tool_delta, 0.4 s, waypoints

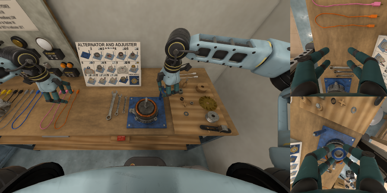R 99 373 299, 1 100 0, 38 0 -93, 18, tips 19 -16 130, 19 18 130, -19 19 130, -19 -17 130. L -415 421 299, 0 100 0, -1 0 100, 44, tips 19 30 131, 19 -30 131, -19 -30 131, -19 30 131. Base. Head 0 54. Camera 578, 0 81 58, 100 0 0

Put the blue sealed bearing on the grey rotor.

R413480505500499500485t499503499i500496499m500494499r500505499 L500500500i500500500m500500500r500500500 B500500500 E500500
